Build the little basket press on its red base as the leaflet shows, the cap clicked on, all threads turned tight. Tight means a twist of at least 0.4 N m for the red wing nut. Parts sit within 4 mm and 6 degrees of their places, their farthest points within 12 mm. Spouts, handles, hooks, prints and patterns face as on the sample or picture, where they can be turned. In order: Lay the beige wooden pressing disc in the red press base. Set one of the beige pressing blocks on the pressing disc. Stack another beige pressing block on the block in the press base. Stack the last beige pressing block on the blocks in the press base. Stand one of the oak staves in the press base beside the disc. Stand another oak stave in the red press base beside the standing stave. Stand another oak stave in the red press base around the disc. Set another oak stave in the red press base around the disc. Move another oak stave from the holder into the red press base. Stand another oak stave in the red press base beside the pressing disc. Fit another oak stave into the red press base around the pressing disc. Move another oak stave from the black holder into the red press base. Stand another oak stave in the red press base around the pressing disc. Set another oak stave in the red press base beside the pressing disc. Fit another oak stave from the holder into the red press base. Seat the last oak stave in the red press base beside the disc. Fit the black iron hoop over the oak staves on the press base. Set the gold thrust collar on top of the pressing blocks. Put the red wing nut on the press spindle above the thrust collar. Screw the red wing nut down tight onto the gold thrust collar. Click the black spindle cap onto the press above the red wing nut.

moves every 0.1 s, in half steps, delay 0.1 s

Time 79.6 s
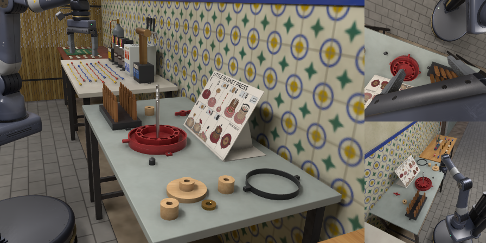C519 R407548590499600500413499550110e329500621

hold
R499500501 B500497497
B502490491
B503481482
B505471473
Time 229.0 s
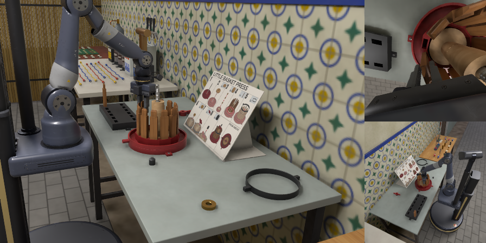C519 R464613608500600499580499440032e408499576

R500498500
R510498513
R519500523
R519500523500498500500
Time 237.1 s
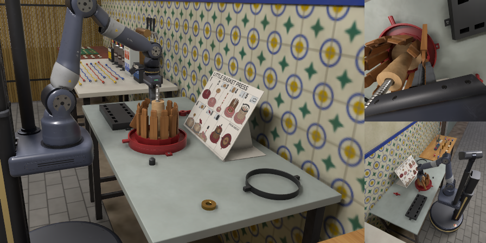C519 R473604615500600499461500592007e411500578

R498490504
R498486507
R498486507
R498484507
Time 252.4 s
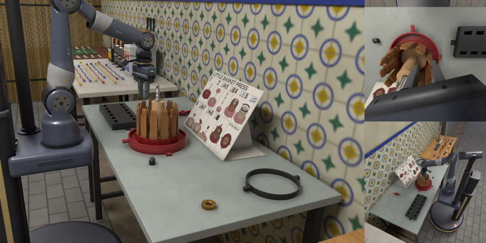C519 R465592603496600497441500581032e400497570

R511492456497536503500
R514492451497536506508
R518496447497536506500
R523500445498536504500
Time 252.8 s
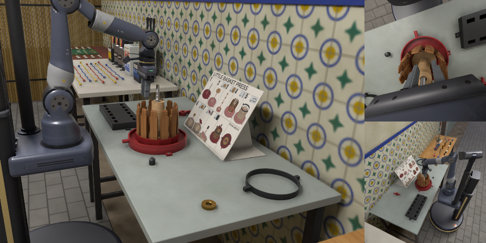C519 R468591593492600497466500594040e401497568

R523502443500536506500
R524504441498536507500
R527506441497538506500
R528508443498538504500
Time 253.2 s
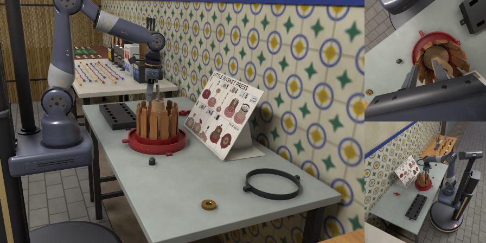C519 R473591581486599499494500600040e406498567

R531508443500536503500
R531512443500534506500
R534514443500536506500
R537516446501536504500
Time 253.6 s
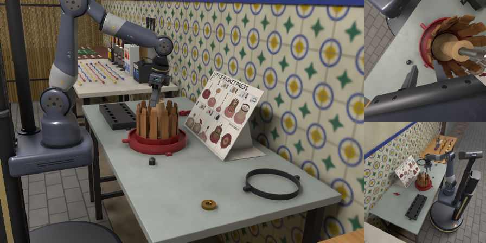C519 R480594568483598503521500598040e415500564

R538516447501536504500
R538516447501536504500
R539518449501538504500
R541518450501538504500
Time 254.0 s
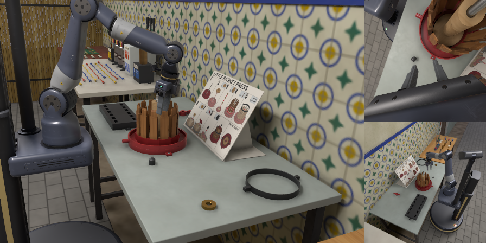C519 R489597556481598510548500588040e425504559

R542520452503536503500
R541520453503536503500
R541520456503536503500
R542520457503536503500
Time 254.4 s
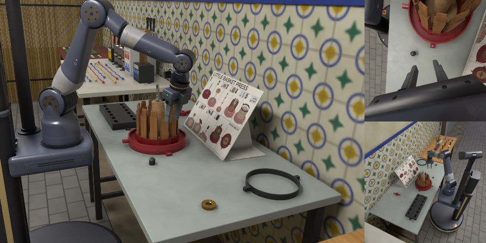C519 R498602546482597517570501571040e435509553

R541520459503536503500
R541520461504536502500
R542520463504538502500
R543518464504536502500
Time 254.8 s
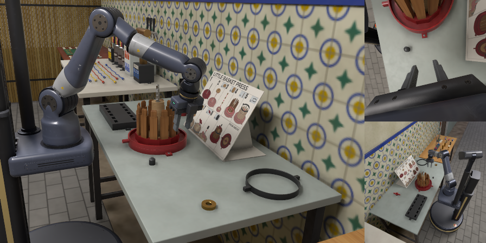C519 R507607537485596524587501549040e443516546

R543518464504536502500
R542520466506536500500
R542520466506536500500
R545520466506536500500
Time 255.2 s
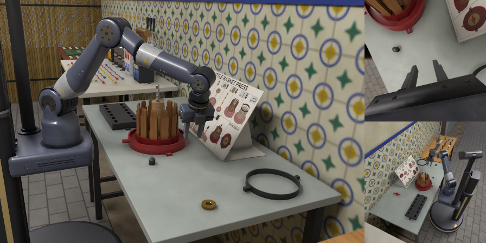C519 R517611529492595531597501523040e450524539

R545520466506538500500
R545520466504538499500
R545518466504536499500
R542518469504534499500
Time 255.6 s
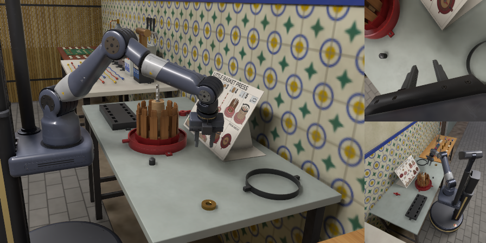C519 R527616522501593536600501495040e455533533

R526510481501522499500
R507502493
hold
hold
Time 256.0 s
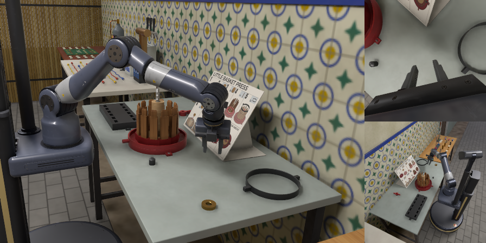C519 R532618518506593536598501482040e456536532

R499498501
hold
R498498504
hold
hold
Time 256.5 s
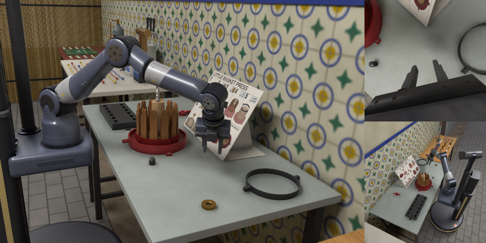C519 R532618519506593536598501482040e456535532

hold
R519506485503516500500
R540516470504532499500
R548520463506536497500
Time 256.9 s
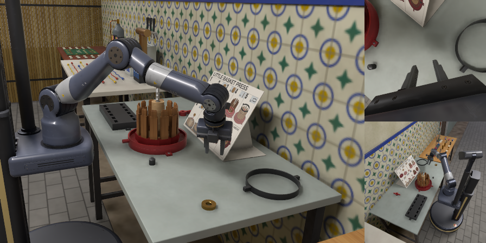C519 R537620515510592537596501471040e458539530

R548520463506536497500
R548520463506538497500
R546520464503538497500
R543520467503536494500
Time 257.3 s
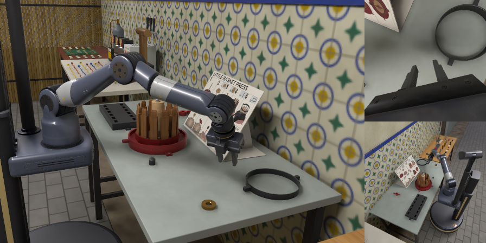C519 R547625507522591536584501445040e462550525

R542520469503536494500
R538520470504538496500
R532520473504538496500
R527518477502536496500
